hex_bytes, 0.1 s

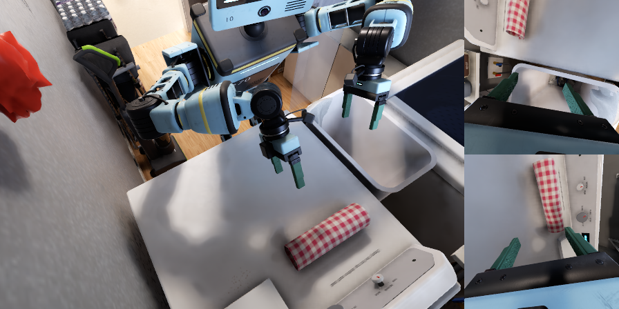R 113 601 302, 28 82 -50, 38 -58 -72, 90. L 337 599 478, 2 89 -46, -43 42 80, 90. Base. Camera 776, -5 85 52, 100 6 0

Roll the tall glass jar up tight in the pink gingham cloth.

7F17F27ED8207FD8002D88008008008008008002D7800800800
